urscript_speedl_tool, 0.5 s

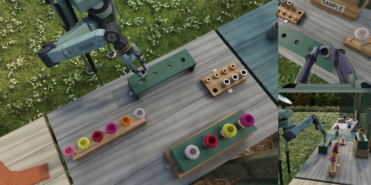R -35 982 498, 47 82 -33, -57 0 -82, 34. Base. Camera 1212, -5 93 36, 100 5 0

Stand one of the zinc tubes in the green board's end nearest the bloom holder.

speedl(in_tool([-0.030, 0.015, -0.002, 0.00, 0.00, 0.00]), a=5)
rq_move(205)
set_base([0.000, 0.000, 0.000])
